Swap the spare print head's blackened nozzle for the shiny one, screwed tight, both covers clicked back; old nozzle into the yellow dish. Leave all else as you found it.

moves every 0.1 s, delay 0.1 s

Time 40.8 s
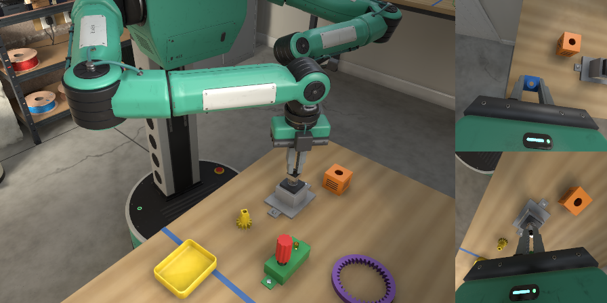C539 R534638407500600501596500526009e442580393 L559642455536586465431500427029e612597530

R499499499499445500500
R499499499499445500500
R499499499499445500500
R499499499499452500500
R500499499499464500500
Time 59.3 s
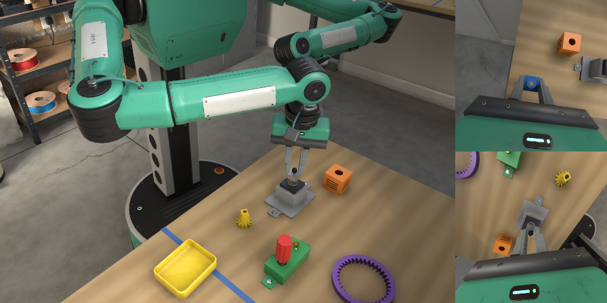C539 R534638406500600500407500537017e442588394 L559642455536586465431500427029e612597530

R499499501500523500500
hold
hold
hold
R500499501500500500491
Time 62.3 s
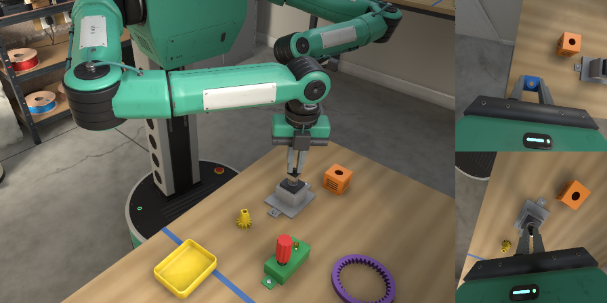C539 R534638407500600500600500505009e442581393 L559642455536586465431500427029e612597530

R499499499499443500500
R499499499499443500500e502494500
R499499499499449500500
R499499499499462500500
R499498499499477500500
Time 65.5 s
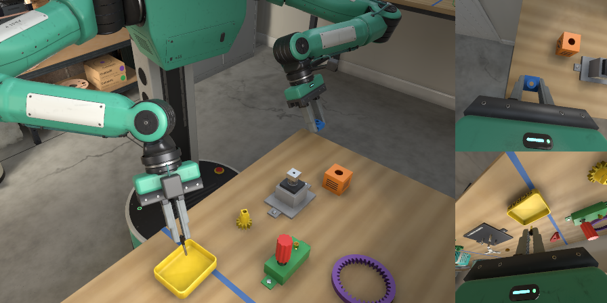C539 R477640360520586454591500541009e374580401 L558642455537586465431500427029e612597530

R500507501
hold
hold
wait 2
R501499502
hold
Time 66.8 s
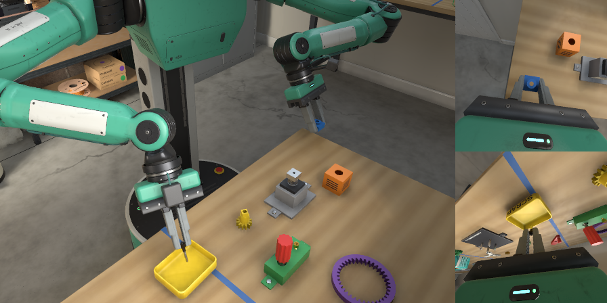C539 R477644360521586454592500540009e375581401 L558642455537586465431500427029e612597530

R500519498
R500516499
R500511500
R501505500499500500500
hold
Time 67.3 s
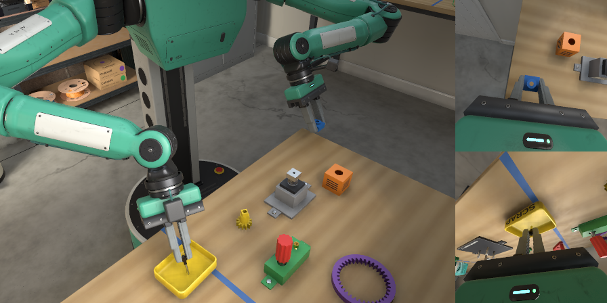C539 R477652359521586453591500540009e376583400 L558642455537586465431500427029e612597530

hold
hold
R499499501500500500513
hold
hold
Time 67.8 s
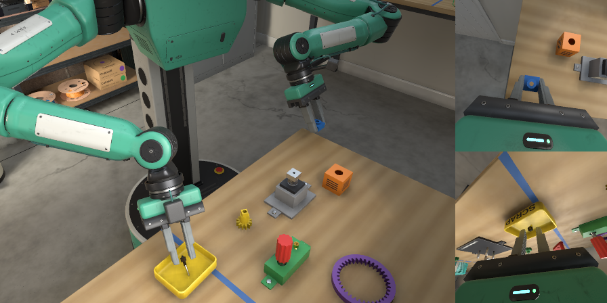C539 R477652359521586453591500540022e376584400 L558642455537586465431500427029e612597530

hold
hold
hold
R500492502
R500480502
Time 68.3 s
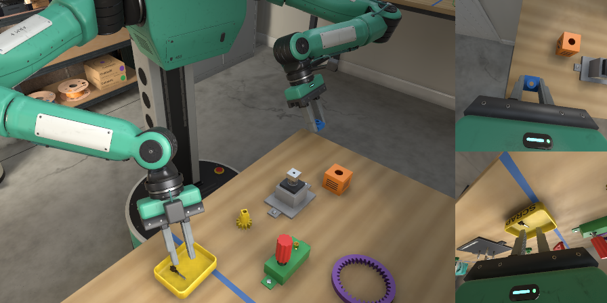C539 R477651359521586453592500540022e376583401 L558642455537586465431500427029e612597530

R503466502501501500500
R509454502503502500500
R521455504506506499500
R535467506511510499500e540487482
R547480507515514499500
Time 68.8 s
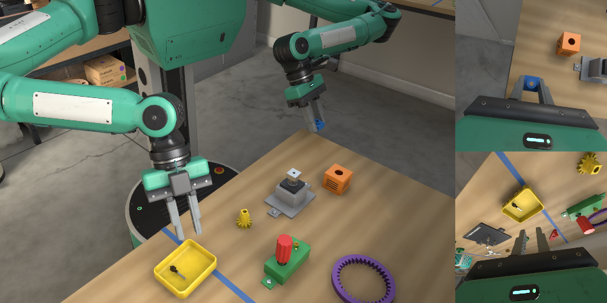C539 R485632360518590460595496532022e383577397 L558642455537586465431500427029e612597530

R552490508516516499500
R553496509516517500497
R554497509516518501500
R554496509515518502500
R554496509515518503500
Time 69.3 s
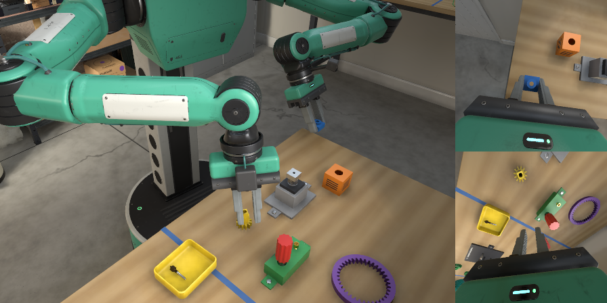C539 R513630364507598484600493499019e417577390 L559642455537586465431500427029e612597530

R550502508513517503500
R542515507511515503500
R528530505507510502500
R512541502503504501500
R501541500
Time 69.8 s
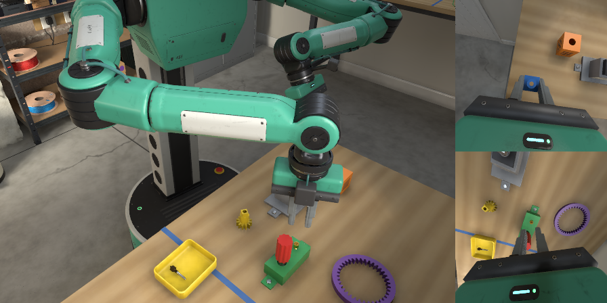C539 R532640367500600500597500477019e441582393 L559642455536586465431500427029e612597530

R497534499
R499522500
R500512501
R500505501
hold
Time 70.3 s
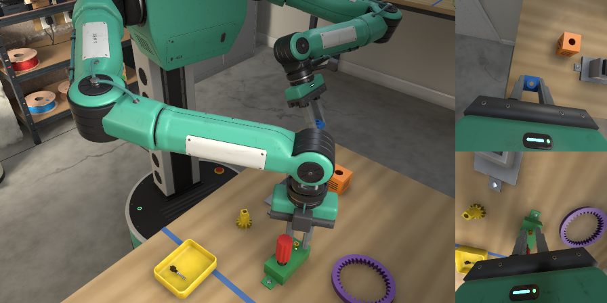C539 R531652367500600500597500477019e442587394 L559642455536586465431500427029e612597530

hold
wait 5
R498499500
hold
hold
hold
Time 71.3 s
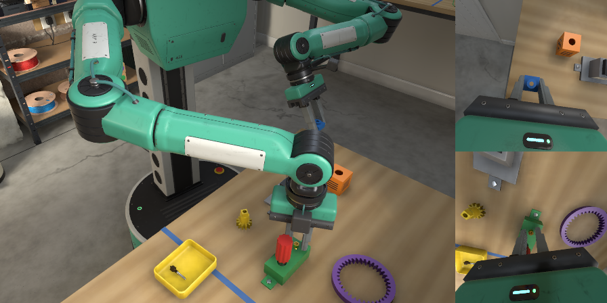C539 R531652366500600500597500477019e441587393 L559642455536586465431500427029e612597530

R499499501500500500489
hold
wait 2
R499492501500500500497
R499480501
R500464502
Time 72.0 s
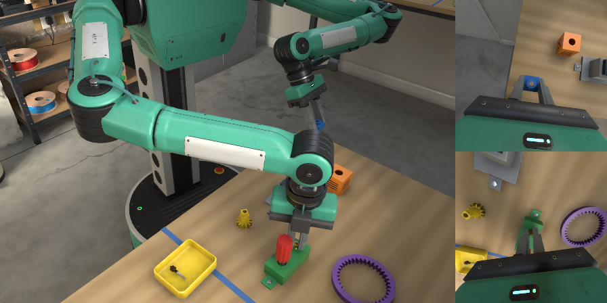C539 R531651367500600500597500477009e441587393 L559642455536586465431500427029e612597530

R499452503
R500448510500491500500
R501452522500478500500
R503465535500464500500
R504481544500453500500
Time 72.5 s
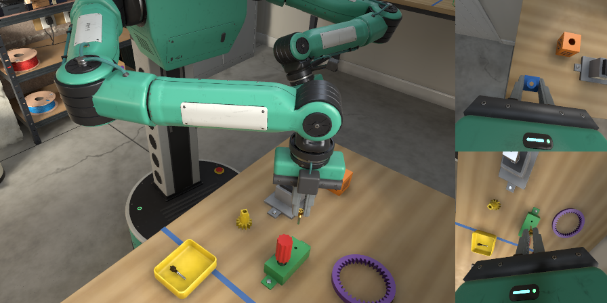C539 R531627372500600500600500498009e439575392 L559642455536586465431500427029e612597530

R504494549500447501500
R504499551500445501500
R504500550500446501500
R504500547500450500500
R503504538500460500500
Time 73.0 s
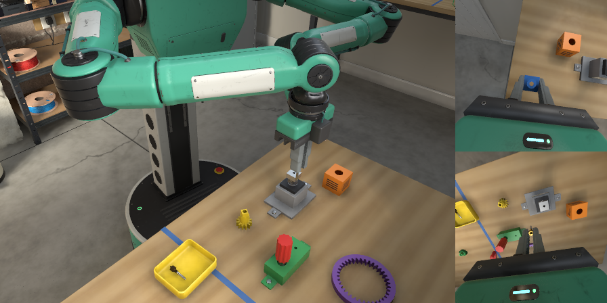C539 R533624397500600500560500580009e441575392 L559642455536586465431500427029e612597530

R502511524500475500500
R501513512500487500500
R500510504
R499504501
hold
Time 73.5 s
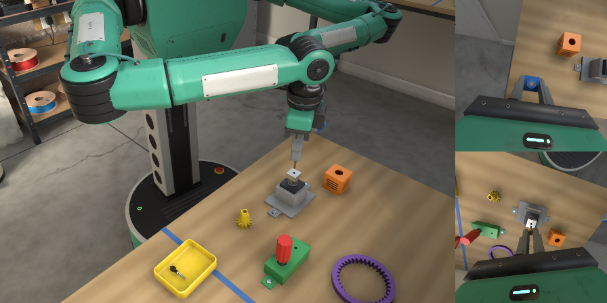C539 R534629406500600500530500595009e442578393 L559642455536586465431500427029e612597530

hold
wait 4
R499500501
hold
hold
hold
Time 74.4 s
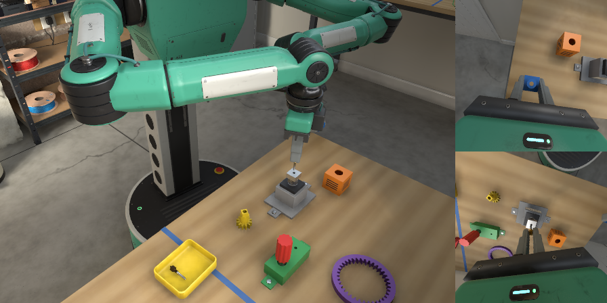C539 R534629406500600500530500595009e442578393 L559642455536586465431500427029e612597530

R500500500
R501502500
R501503500
R500503501
R500502501
R500503501
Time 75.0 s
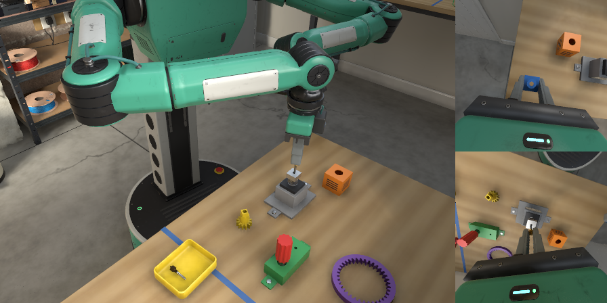C539 R535631406500600500530500595009e442578393 L559642455536586465431500427029e612597530

R500504500
R499505500
R499499501
hold
hold
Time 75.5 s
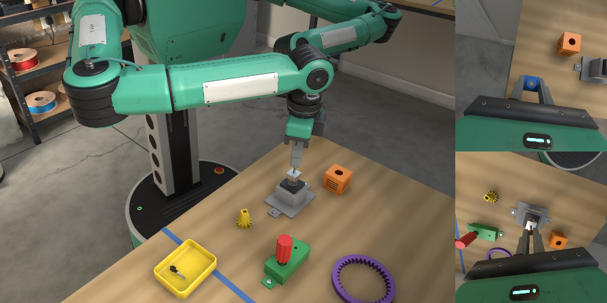C539 R535632406500600500530500595009e442579393 L559642455536586465431500427029e612597530

hold
hold
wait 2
R499497501
R498496502
R498499502
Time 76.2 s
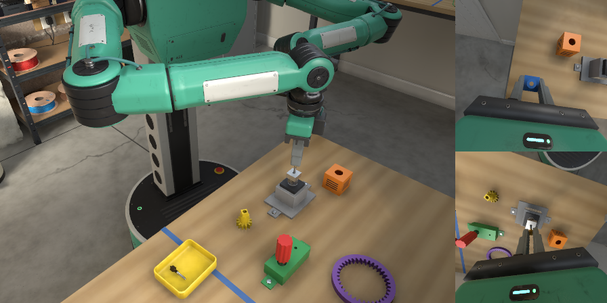C539 R535631406500600500530500595009e442579393 L559642455536586465431500427029e612597530

R498504501
R499506500
R500505500
R500505501
R499505501
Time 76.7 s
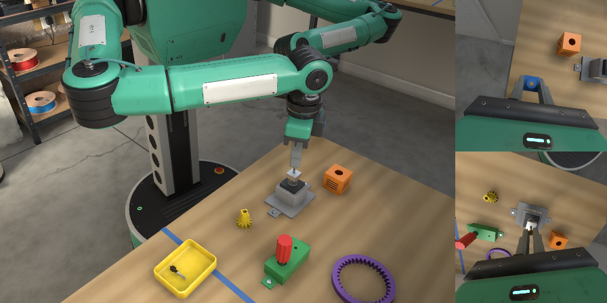C539 R535633406500600500530500595009e442580393 L559642455536586465431500427029e612597530

R499505501
R499505501
R499505501
R499505501
R499505500
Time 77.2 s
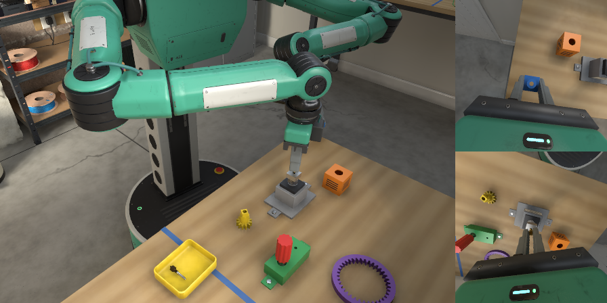C539 R534636406500600500530500595009e442581393 L559642455536586465431500427029e612597530

hold
hold
hold
R499499501
R499500501500502500500
R499500501500516500500
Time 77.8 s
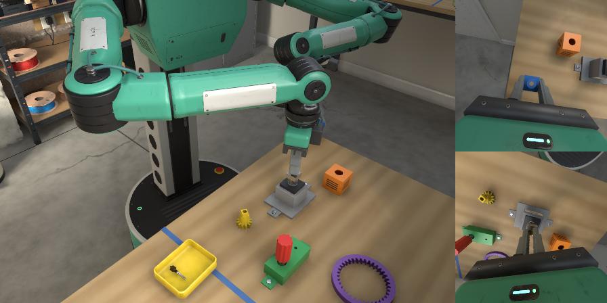C539 R534638406500600500531500595009e442582393 L559642455536586465431500427029e612597530

R499500501500532500500
R499500501500545500500
R499500501501553500500
R499500501501557500500
R499500501500558500500
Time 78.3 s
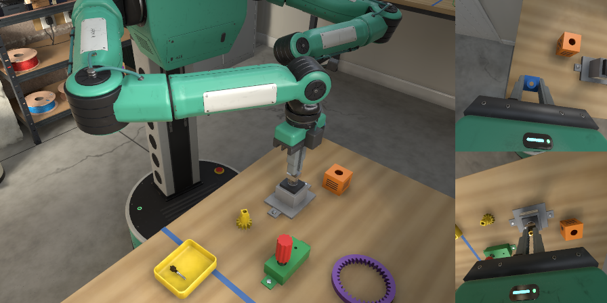C539 R534638406500600500585500553009e442584393 L559642455536586465431500427029e612597530

R499500501500558500500
R499500501500557499500
R499500501500558499500
R499500501500557499500
R499500501501557500500
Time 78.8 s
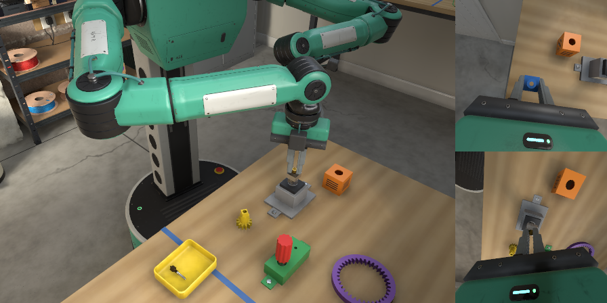C539 R534638406500600500589500453009e442586393 L559642455536586465431500427029e612597530

R499500501501558500500
R499500501500558499500
R499500501500557499500
R499500501500557499500
R499500501500557500500
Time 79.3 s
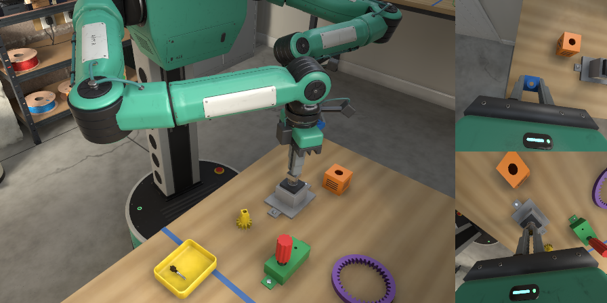C539 R534638406500600500505500400009e442589394 L559642455536586465431500427029e612597530

R499500501501558500500
R499500501501557500500
R499500501500557500500
R499500501500557500500
R499500501500558499500
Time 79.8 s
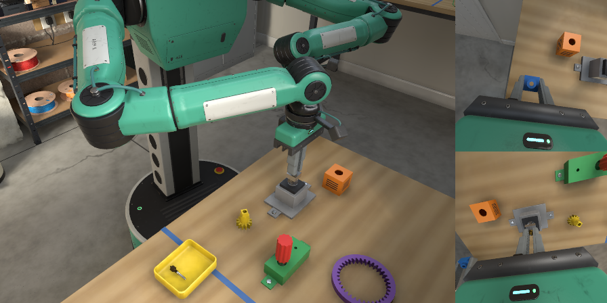C539 R534638406500600500417500444009e443593395 L559642455536586465431500427029e612597530

R499500501500558499500
R499500501500558500500
R499500501501558500500
R499500501501557499500
R499500501500555499500
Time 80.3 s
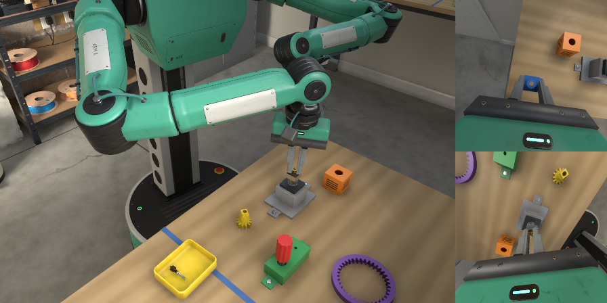C539 R534638406500600500410500544009e443597396 L559642455536586465431500427029e612597530

R499500501500544500500
R499500501500530500500
R499500501500515500500
R499500501501505500508
hold
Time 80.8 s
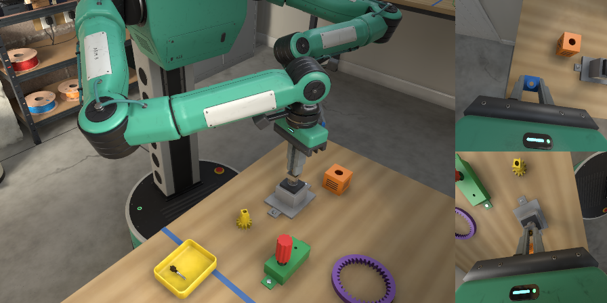C539 R534638406500600500449500586013e443599396 L559642455536586465431500427029e612597530

R499500501500497500500
R499499501499484500500
R499499501500469500500
R499498501500456500500
R499498500500449500500
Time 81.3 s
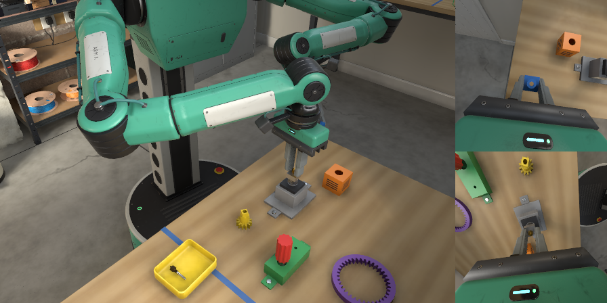C539 R534639407500600500425499567017e443598396 L559642455536586465431500427029e612597530

R499499500500446500500
R499499500500445500500
R500499501499444500500
R499499501499445500500
R499499501500445500500
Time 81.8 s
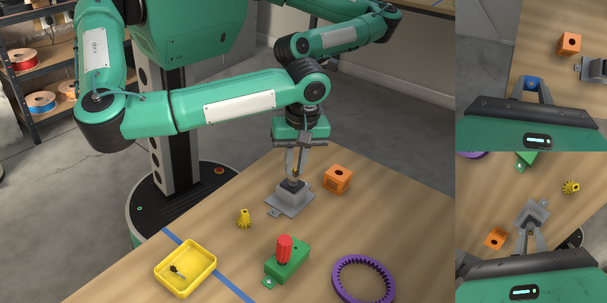C539 R534638406500600500403500474017e442593395 L559642455536586465431500427029e612597530

R499498500500445500500
R500498500500445500500
R499499501500445500500
R499499501500446500500
R499499501500445500500
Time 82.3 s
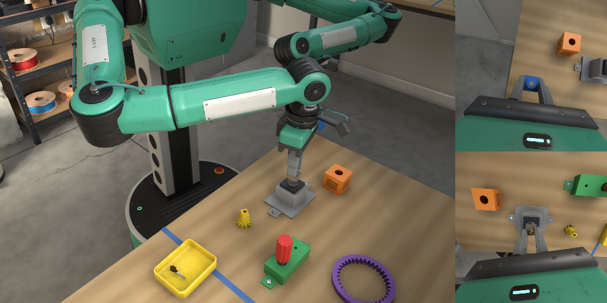C539 R534638406500600500468500405017e442590394 L559642455536586465431500427029e612597530

R500499501500444500500
R500499501500445500500
R499499501499445500500
R499499500499444500500
R499499500500445500500
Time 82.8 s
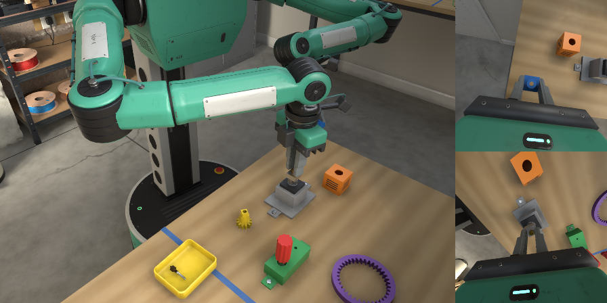C539 R534638406500600500555500416017e442587394 L559642455536586465431500427029e612597530

R499499501500445500500
R499499501500445500500
R499499501500445500500
R500498501500445500500
R500498501499444500500
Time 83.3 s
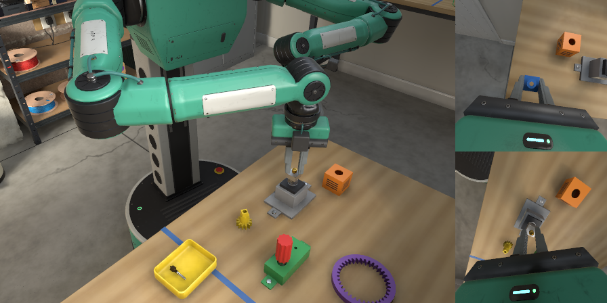C539 R534638406500600500600500501017e442585393 L559642455536586465431500427029e612597530

R499499501499445500500
R499500500499447501500
R499499500500458501500
R499499501500471500500
R499499501500486500500
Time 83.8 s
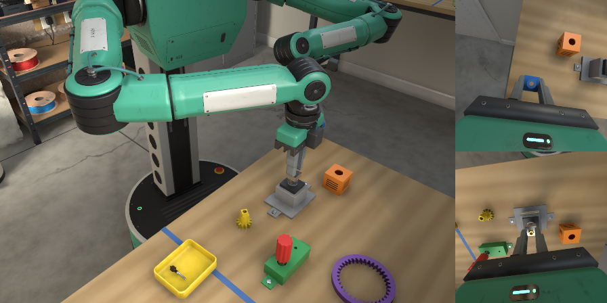C539 R534638406500600500559500581017e442583393 L559642455536586465431500427029e612597530

hold
hold
hold
R499499501500500500491
hold
hold
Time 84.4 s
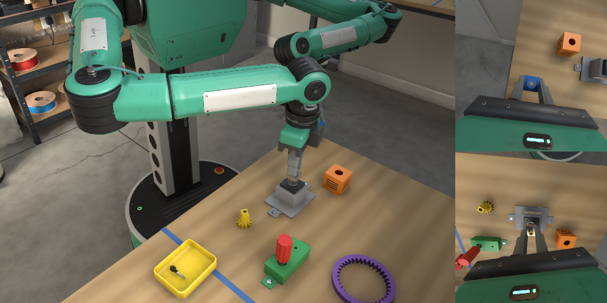C539 R534638406500600500548500587009e442583393 L559642455536586465431500427029e612597530

hold
R500499501500508500500
R500499501500523500497
R499499501500538499500
R499499500500548499500
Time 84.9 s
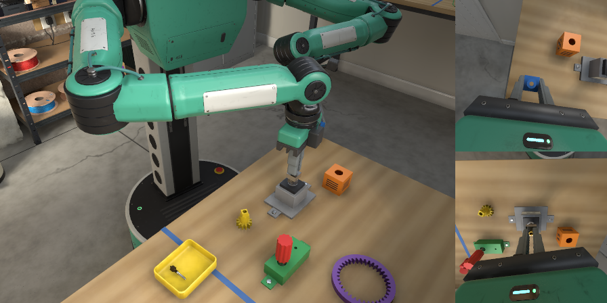C539 R534638406500600500566500575009e442583393 L559642455536586465431500427029e612597530

R499499500500554500500
R499499500500556500500
R499499500500556499500
R499499500500555499500
R499499500500555500500
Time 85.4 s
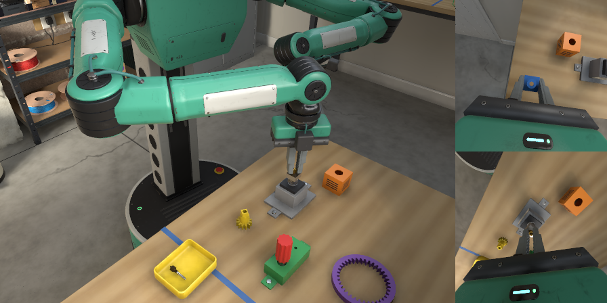C539 R534638406500600500599500488009e442585393 L559642455536586465431500427029e612597530

R499499500500555500500
R498499500500555499500
R498499500500555499500
R498499501500556500500
R498499501500555500500
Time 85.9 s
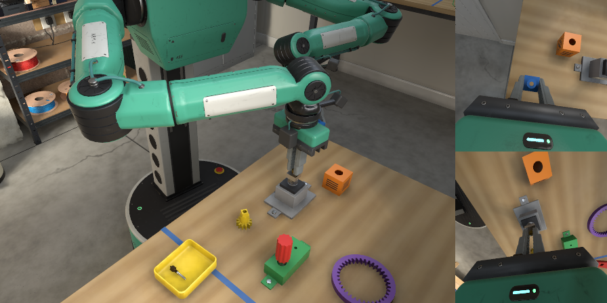C539 R535638406500600500543500410009e442588394 L559642455536586465431500427029e612597530

R498499501501555500500
R498499501501555500500
R498499501500555500500
R498499501500555500500
R498499502500556500500
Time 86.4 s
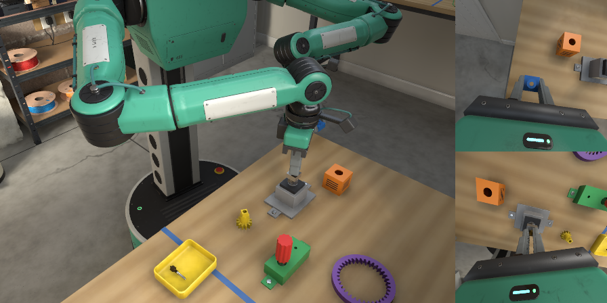C539 R535638406500600500448500415009e442591394 L559642455536586465431500427029e612597530

R498499502500555500500
R498500502500555500500
R498500502501555499500
R498500502501555499500
R498500502501555500500
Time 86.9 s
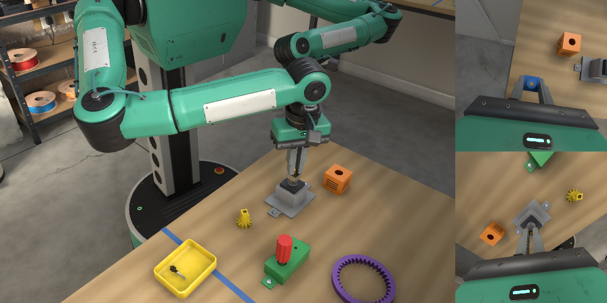C539 R534638406501600500400501498009e442595395 L559642455536586465431500427029e612597530

R499500502501554500500
R499500502501555500500
R499500502500548500500
R499500502500535500500
R499500502501521500500
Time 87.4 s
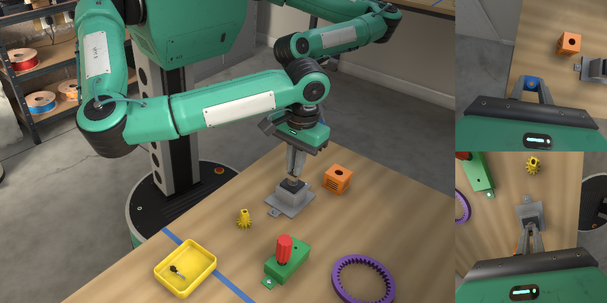C539 R534638406500600499438501579009e443599396 L559642455536586465431500427029e612597530

hold
R499500502500502500508
hold
hold
hold
